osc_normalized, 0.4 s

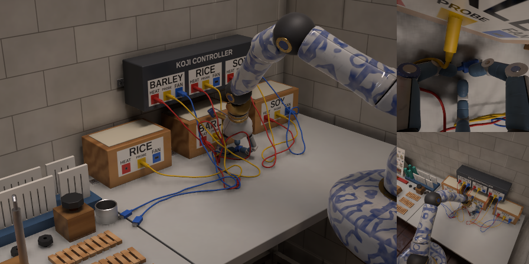R 668 -42 812, 32 -31 -89, -28 -93 22, 20, tips 0 -18 132, 16 9 133, -16 9 133. Base. Camera -500 1107 1548, 70 -60 -38, -65 -76 -1

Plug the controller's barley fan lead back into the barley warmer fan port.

[0.002, -0.001, -0.014, 0.000, 0.000, 0.000, 0.72, 0.000, 0.006, 0.002, 0.000, 0.000, 0.000, 0.000, 0.000, 0.000, 0.000, 0.000, 0.000]
